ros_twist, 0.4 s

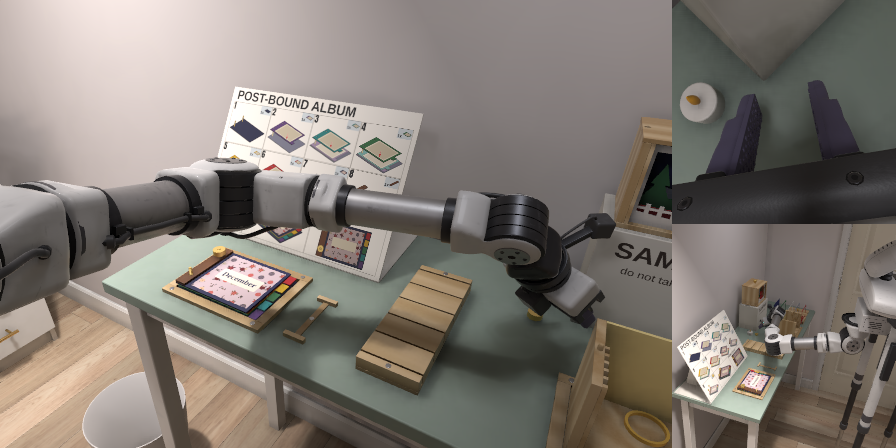R 720 -483 55, 47 -48 -74, -71 -71 1, 36. Base. Camera 131 -333 468, 83 29 -48, 34 -94 1

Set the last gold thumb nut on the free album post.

twist: {linear: {x: 0.040, y: 0.058, z: 0.001}, angular: {x: 0.16, y: 0.19, z: 0.61}}
gripper: {position: 0.036}
cmd_vel: {linear: {x: 0.000, y: 0.000}, angular: {z: 0.000}}
